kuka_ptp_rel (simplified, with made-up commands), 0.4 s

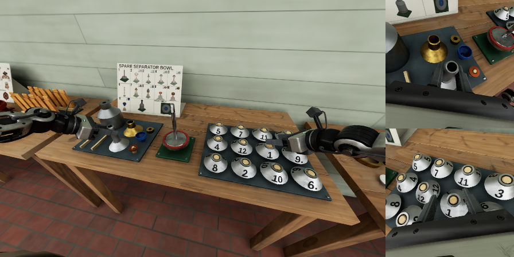R joints 107 58 -128 103 -104 15 21, 554 -212 93, 62 45 -64, 59 -81 0, 57. L joints 45 94 -66 94 -41 34 -65, 455 453 86, 64 -41 -65, -54 -84 0, 26. Torso joints 420. Camera 123 20 444, 75 18 -63, 23 -97 0

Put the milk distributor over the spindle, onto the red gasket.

R: PTP_REL {A1 0.03, A2 0.12, A3 -0.03, A4 0.07, A5 0.03, A6 -0.05, A7 -0.09}
L: PTP_REL {A1 0.65, A2 1.33, A3 2.37, A4 1.64, A5 -2.79, A6 1.65, A7 4.30}
L: GRIP(0.0)
